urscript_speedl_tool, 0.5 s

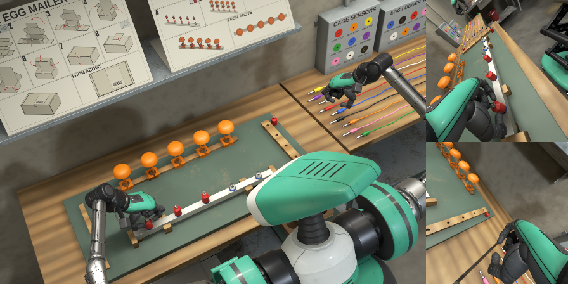R 308 1123 1236, -1 100 0, -80 -1 60, 10, tips 17 30 106, 18 65 108, 6 44 74, -10 40 66, -21 39 60. L -301 1239 890, -1 100 -1, -83 -2 -55, 16, tips 17 -26 106, 17 -69 108, 6 -44 74, -10 -41 66, -21 -39 59. Base. Camera 1306, -6 71 70, 100 9 0

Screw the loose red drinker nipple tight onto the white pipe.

speedl(in_tool([0.000, 0.000, 0.000, 0.00, 0.00, 0.00]), a=5) # right
rq_move(229) # right
set_thumb([0.000, 0.000, 0.000]) # right
set_index([0.000, 0.000, 0.000]) # right
set_middle([0.000, 0.000, 0.000]) # right
set_ring([0.000, 0.000, 0.000]) # right
set_little([0.000, 0.000, 0.000]) # right
speedl(in_tool([0.000, 0.007, 0.000, 0.00, 0.01, -2.04]), a=5) # left
rq_move(213) # left
set_thumb([0.000, 0.000, 0.000]) # left
set_index([0.000, 0.000, 0.000]) # left
set_middle([0.000, 0.000, 0.000]) # left
set_ring([0.000, 0.000, 0.000]) # left
set_little([0.000, 0.000, 0.000]) # left
set_base([0.000, 0.000, 0.000])
